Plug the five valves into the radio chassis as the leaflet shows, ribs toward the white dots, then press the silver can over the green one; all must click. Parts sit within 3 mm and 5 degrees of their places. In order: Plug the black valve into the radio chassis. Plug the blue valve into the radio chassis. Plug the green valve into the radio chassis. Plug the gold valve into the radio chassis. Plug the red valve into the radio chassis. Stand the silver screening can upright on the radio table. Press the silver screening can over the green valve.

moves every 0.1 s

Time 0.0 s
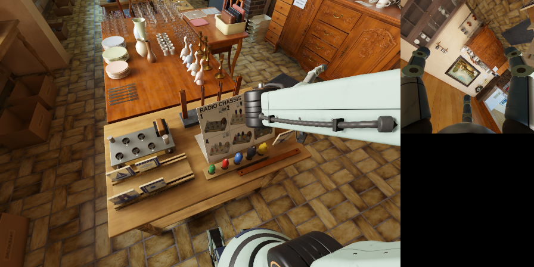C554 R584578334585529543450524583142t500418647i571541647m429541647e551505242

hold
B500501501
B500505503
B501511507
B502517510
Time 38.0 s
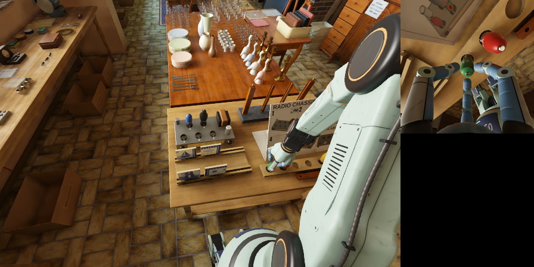C554 R585675330500600500529500404028t500477644i518511644m481511644e569530300

R500516500t500505499i493496498m507496498
R500509500t500495502i506504503m494503503
R500503500t500495502i507504503m494504503
Rt500494502i508505503m493504503
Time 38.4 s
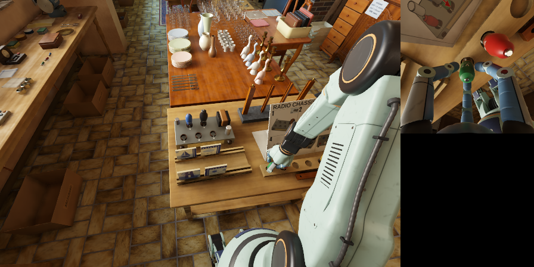C554 R585678330500600500529500404037t500473646i523513647m477513647e570533303

Rt500498501i503501501m497501501
Ri500500499m500499500
Ri499499499m501499499
Rt500501500
Rm501500500
Rt500506500i496498500m504498500
hold
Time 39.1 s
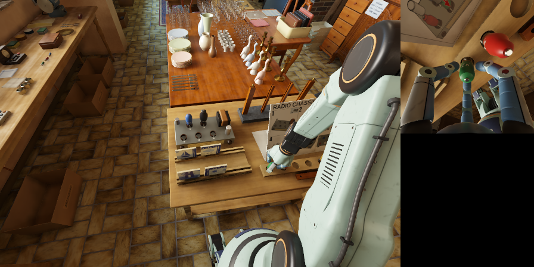C554 R585678330500600500529500404034t500476647i522513647m478512647e570533303

Rt500506500i496498500m504498500
Rt500506500i496498500m504498500
Rt500506500i496498500m504498500
Rt500502500i500499500m501500500
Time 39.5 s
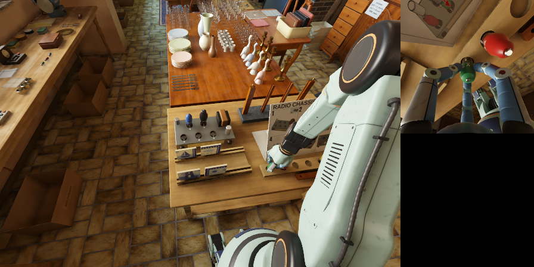C554 R585678330500600500529500404027t500481648i519512647m481511647e570533303

Rt500507496i492495496m509495496
Rt500513493i484490491m517490491
Rt500518491i478487487m522486487
Rm521487487
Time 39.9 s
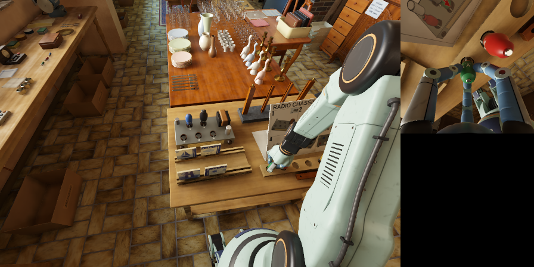C554 R585678330500600500529500404024t500482646i518511646m482511646e570533303

Rt500516492i479488488
hold
Rm520488488
R500498500500499500500
R500490500500498500500
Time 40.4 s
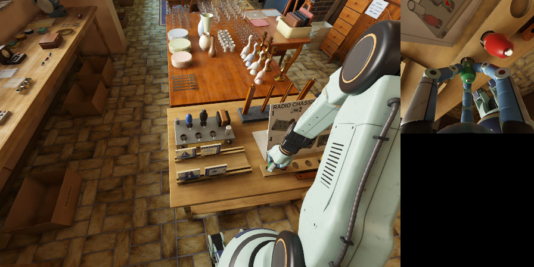C554 R585678330500600500530500405024t500482646i518510646m482510646e570533303

R500481500500495500500
R499470500501488498500
R497463501503480496500
R493462503506470494500
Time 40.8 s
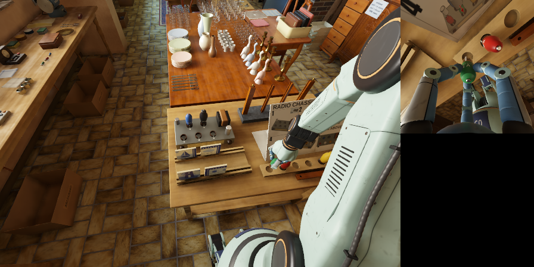C554 R584666330503600503546501411024t500482646i518510646m482510646e565524294

R489465506508464491500
R485470509512463489500
R481475511514464489500
R479481514515466489500
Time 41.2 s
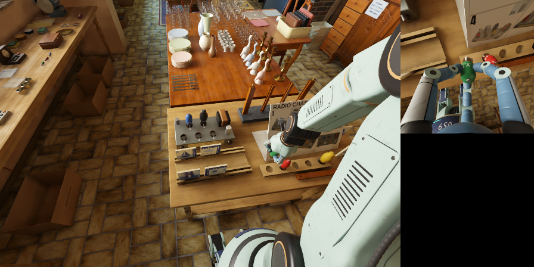C554 R580653334511597520583503444024t500482646i518510646m483511646e557514280

R476485517516467488500
R473490519515467487500i478489488
R470494521513465485500
R468497524510463484500
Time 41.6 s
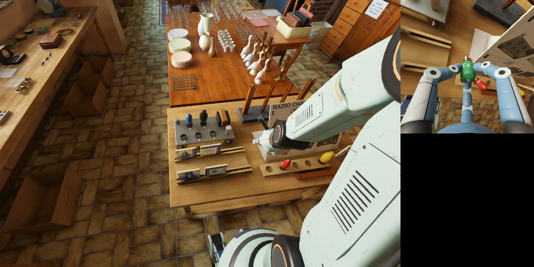C554 R567647344511586550599488499024t500482646i518511646m482510646e552513277

R465499526507461482500
R463501526504460481500
R462500527502460480500
R461500527501460479500
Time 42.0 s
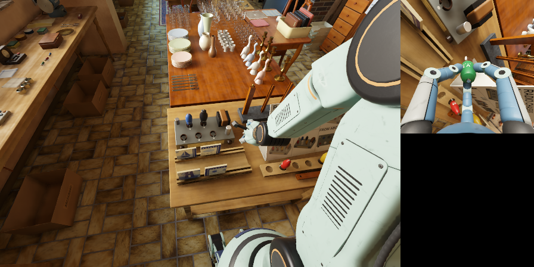C554 R551646355502581559575460552024t500482646i518511646m482510646e549515283

R460500526501460479500
R459500525498461480500
R460500524494462481500
R464499520492467484500
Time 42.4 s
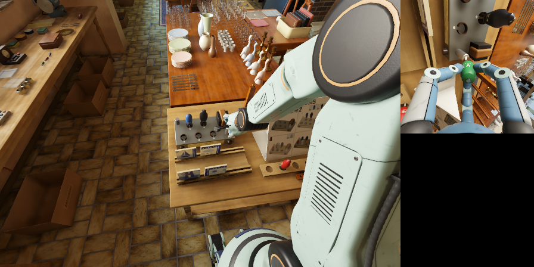C554 R534646367493584554518448583024t500482646i518511646m482510646e544519288

R469499516490473487500
R469499514488474488500
R465499515485471488500
R462499516482469489500
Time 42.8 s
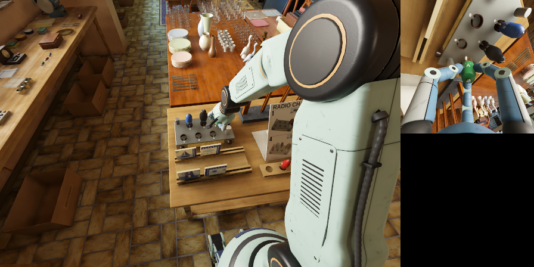C554 R520646373492594534472465589024t500482646i518511646m482510646e538523294

R462499516481469489500
R463499515483469490500
R464500513486470492500
R469502510489475494500
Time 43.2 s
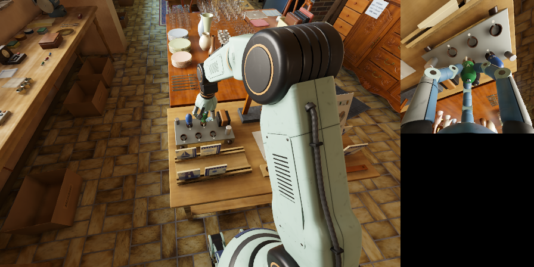C554 R504646379498600506430494571024t500482646i518511646m482510646e529536306

R480506506494484497500
R491508503498492499500
R498505501
hold
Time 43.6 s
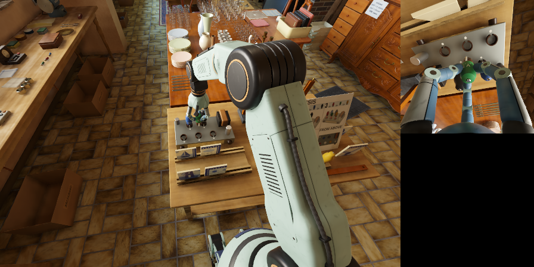C554 R498649381501600500419501559024t500482646i518511646m482510646e525542310

R500500500
hold
hold
R500505496496500501500
R500511491491500502500
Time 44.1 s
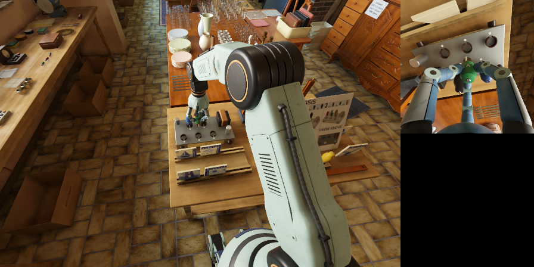C554 R498650380499600495419502559024t500482646i518511646m482510646e525543311

R500518489489500502500
R499521489489500502500
R499523492493500501500
R500523498
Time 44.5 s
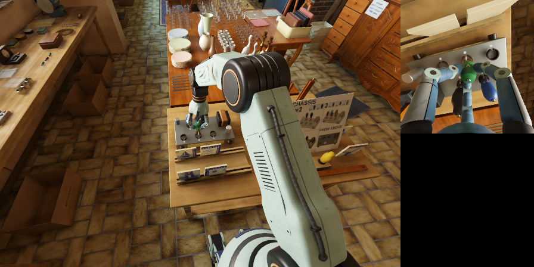C554 R498660375497599483419508558024t500482646i518511646m482510646e525550316

R500520500
R500515500
R500511500
R500509500
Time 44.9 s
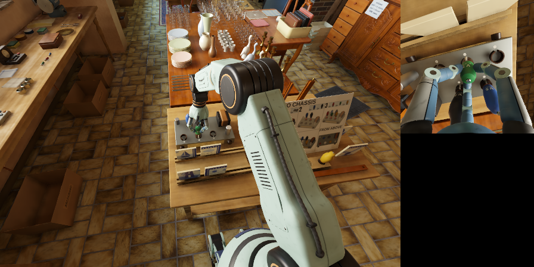C554 R498666375497599483419508558024t500482646i518511646m482510646e524554318

R500508500
R500510500
R499510499499500500500
Ri481488489
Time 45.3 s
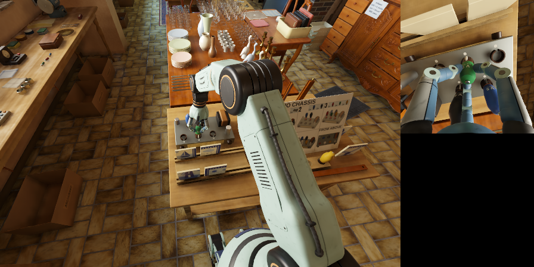C554 R498666376497598483419507559023t500482646i517510645m482510646e524555319

hold
hold
hold
R499501498
R499493498
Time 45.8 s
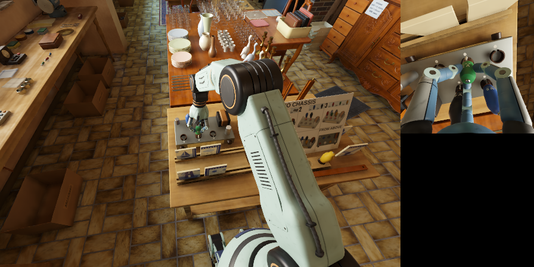C554 R498666375497598483419508558024t500481646i518510645m482510646e524555318

R499487499
R500484500
R501490500
hold
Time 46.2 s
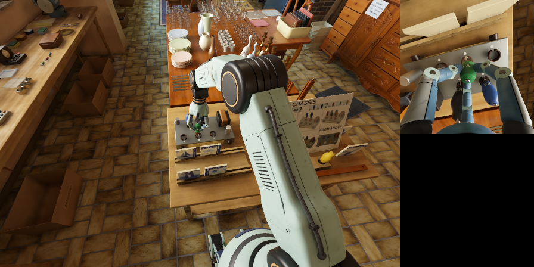C554 R498661375497598483419508558024t500481646i518510645m482510646e524552317

hold
hold
hold
R500507500
R500514500
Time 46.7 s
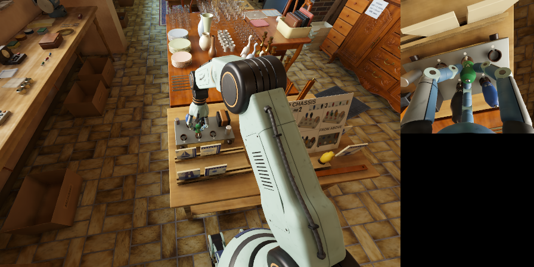C554 R498663375497598483419508558024t500481646i518510645m482510646e524552317

R500514500
R500510500
R500509500
R500510499
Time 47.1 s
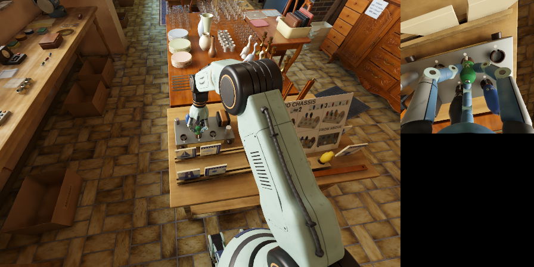C554 R498666376497598483419507559024t500482646i518510645m482510646e524555319

hold
hold
hold
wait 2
R499501499
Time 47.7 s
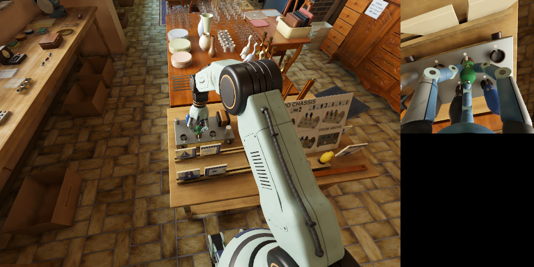C554 R498666376497598483419507559024t500482646i518510645m482510646e524555319

R499493498
R500487499
R501484500
R500490500
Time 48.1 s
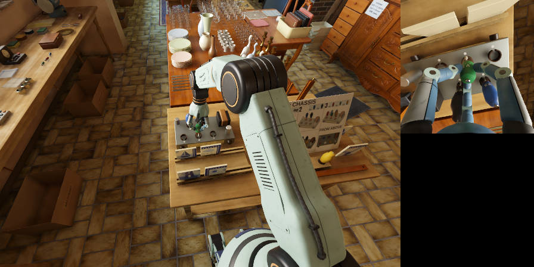C554 R498661375497598483419508558024t500482646i518510645m482510646e524552317

hold
hold
hold
hold
R500507500500501500500
